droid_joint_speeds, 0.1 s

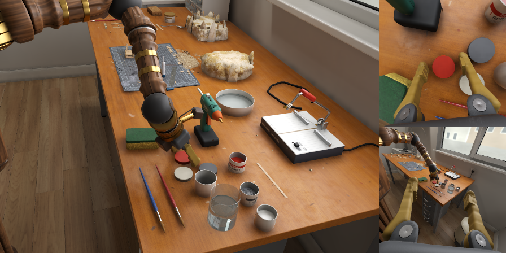R joints 138 43 19 117 55 -53 43, 421 -102 319, 6 100 -7, 99 -7 -8, 100. L joints 106 67 39 111 54 69 128, 405 477 18, 15 44 -88, 95 -33 0, 67. Torso joints 348. Camera 714 -181 608, -34 75 -57, 89 45 6

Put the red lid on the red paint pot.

[0.00, 0.00, 0.00, 0.00, 0.00, 0.00, 0.00, 0.00, -0.03, -0.03, 0.00, -0.02, -0.02, -0.02, 0.04, 0.43, -0.001]
